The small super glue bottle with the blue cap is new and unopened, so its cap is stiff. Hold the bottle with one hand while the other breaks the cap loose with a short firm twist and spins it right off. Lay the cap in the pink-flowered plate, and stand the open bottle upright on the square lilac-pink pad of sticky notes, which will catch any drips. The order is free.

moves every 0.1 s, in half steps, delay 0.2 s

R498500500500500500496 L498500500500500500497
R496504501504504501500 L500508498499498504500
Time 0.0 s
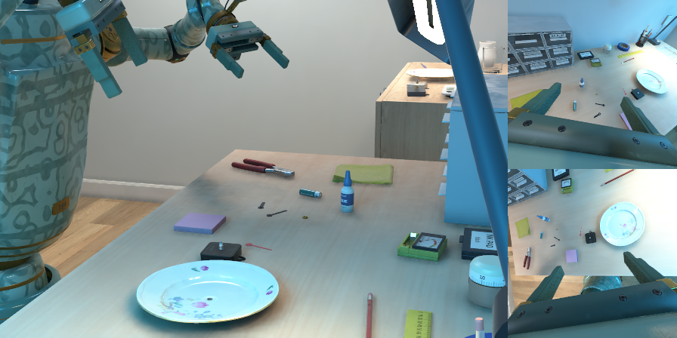C516 R448544516541590515481525405110e392537458 L499557616555552435422505438110e444554715

R492514499508510503495 L501522496495494511494
R488524500513516506500 L503538494492490519500
R482530500517520508494 L503550492493488525493
R480534501521524509500 L508556487493484525500
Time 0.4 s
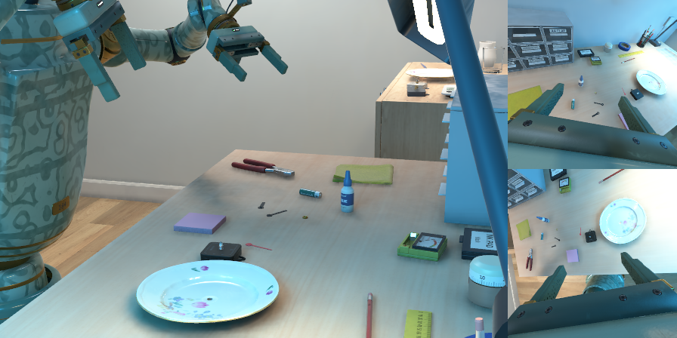C516 R447546516540590517475528407101e391539458 L499561615554553435424499436101e445555715

R480536499522524511493 L511562480495480525494
R482536500522524513500 L519562475499474520500
R482534504522526513494 L526556468504468514494
R485534508522526513500 L529548464507466505500
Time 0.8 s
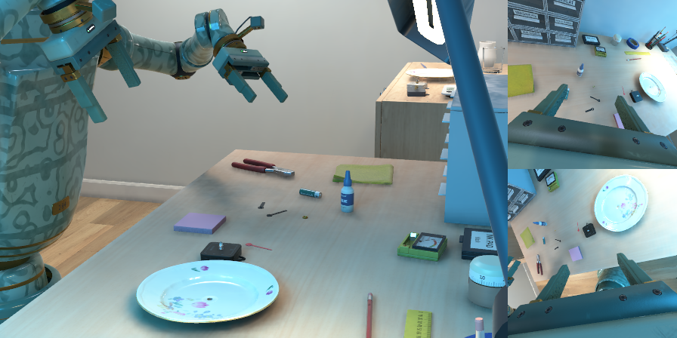C516 R443554516537590524457539418088e386546456 L501574611552561440434483427088e449564710

R487534510522524513494 L533540459510468497496
R490532517520524513500 L535532459511468492500
R495530523520526513494 L535528461513468488495
R500528528520524515500 L537528461512468484500
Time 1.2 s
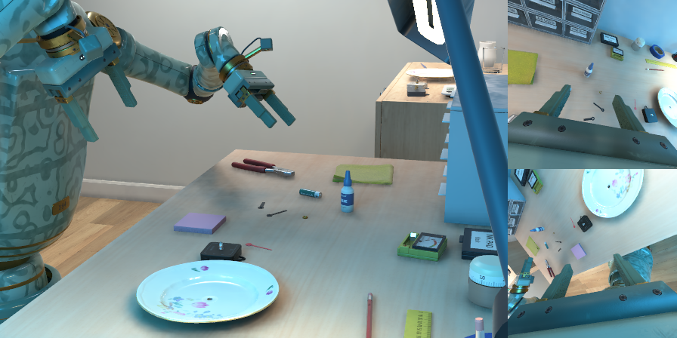C516 R440561518533589532439546436076e380552456 L508584603563564456454486412078e460577695

R503526534520524515493 L537530461510470483500
R507524539520524515500 L538534465505476479500
R510524543520524515495e534540516 L538538471503480477497
R510522545519524518500e539542519 L540542481501486478500
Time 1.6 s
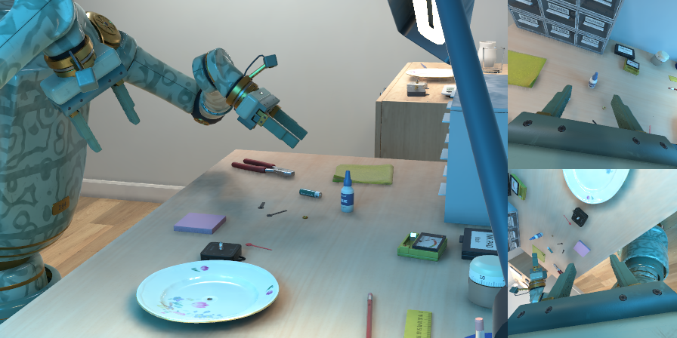C516 R440567524530587540423546456063e382558457 L516590594577559477474496404073e467586675

R512520543519522518495 L537546487499492480500
R512518541516520514500 L531542494500498482500
R511516537514518512497 L526536497500500484500
R508514533514516512500 L518524500499500490500
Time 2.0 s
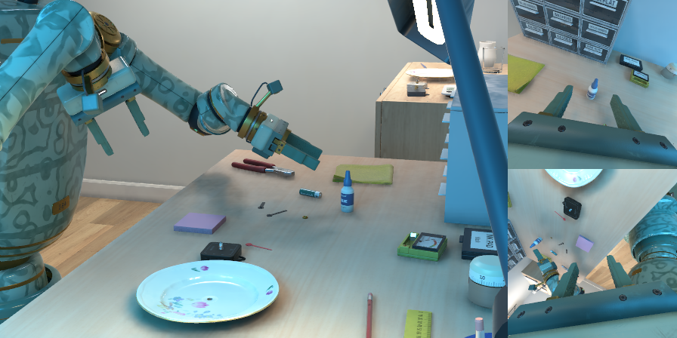C516 R443573534525584547411539479053e391568462 L525600589588545485483500401070e466591668

R506512527512512511500
R504508518507508507500 L500502502
R501502508
hold
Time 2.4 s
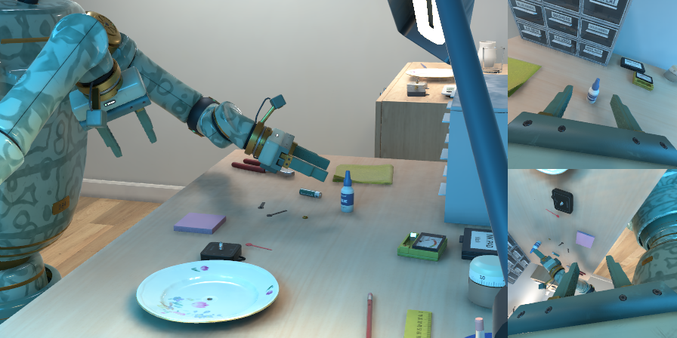C516 R445576540523582552406533490050e395572465 L528603589590541484483500401070e465591669

R498498500500500500500
L498498500500500498493
R500498500502506502500 L510508497499500496500
R500500500503512508500 L529524490499502492489
R500500500506516511500 L539534487498502488500
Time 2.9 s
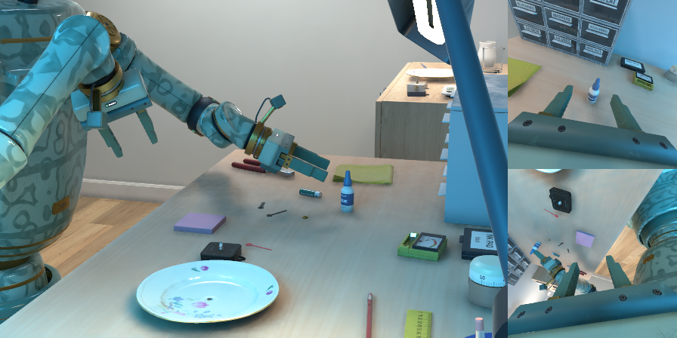C516 R445576540523582552406532491050e395573465 L528604589590540484483500401063e465592669

R500500500506518511500 L541536487498502488500
R498498500506520511500 L535532489499502490500
R498498500506520511500 L527526492
R500500500506518511500 L517522494497500496500
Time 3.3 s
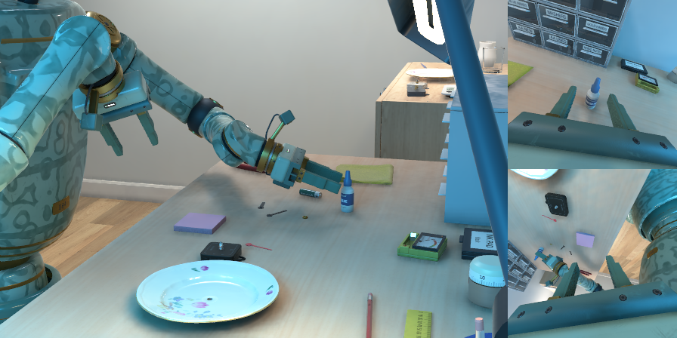C516 R445576540523582552403525504050e396574466 L536611586593533483482500402058e466592666

R500500500506518511500 L512518496500500498460
R498498500504518512500 L506512499
R498498502504518512500 L502504500
R498500502503514508500
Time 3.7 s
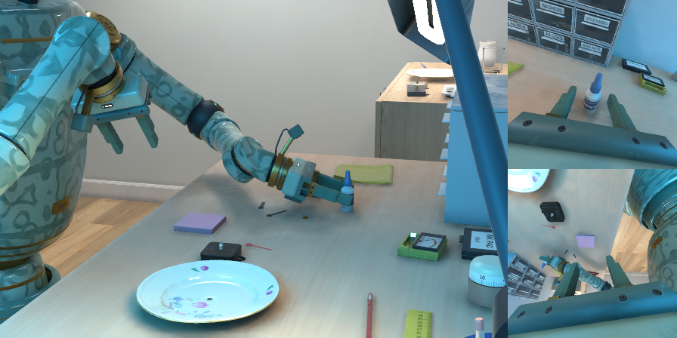C516 R445576540523582552403517517050e396575466 L540616585593531483482500402056e466592664

R500500500503506504500
hold
L500500500500500500493
L500500500500500500504
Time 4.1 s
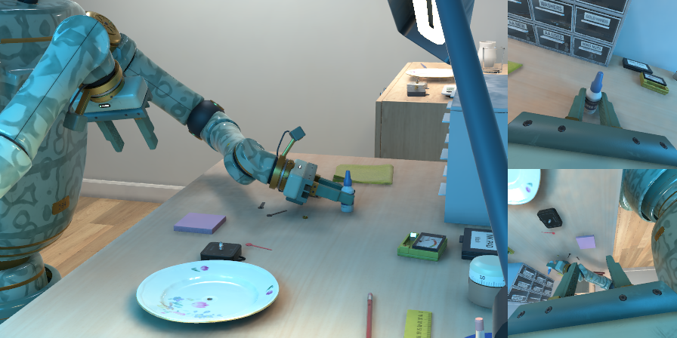C516 R445576540523582552404510527050e396575467 L540616585593531483482500402024e466592664

L500488500
L500470500
L492448499498506500500
L481434496498514498500
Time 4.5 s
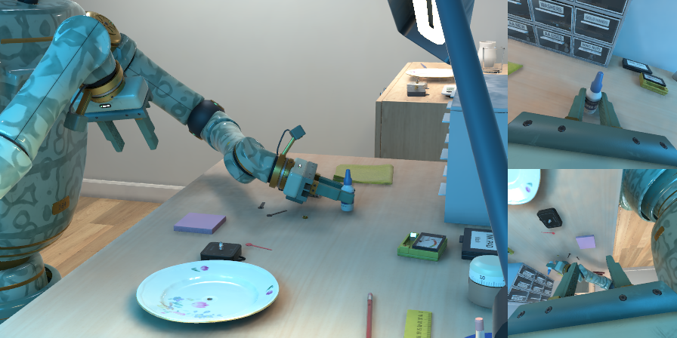C516 R445576540523582552404510527050e396575467 L540614585593531483482500402024e467592664

R499500504498502500500 L469442492500522498500
R503502506498502502500 L458462487500530500500
R505502509497504504500 L452480486500536500500
R508504513495504505500 L450488487500538500500
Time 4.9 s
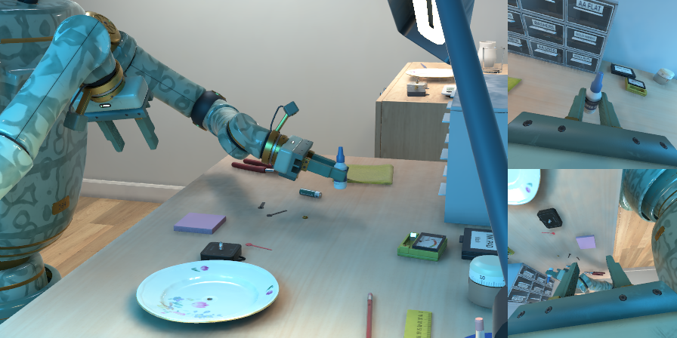C516 R445576541523583551404510527050e397575467 L535603584591531471470500405024e468588669

R510504517493506505500 L450492485500538500500
R513506518493506509497 L448494487500538500500
R515506520491508509500 L448498487500538500500
R515508522489510510500 L448498487500538500500
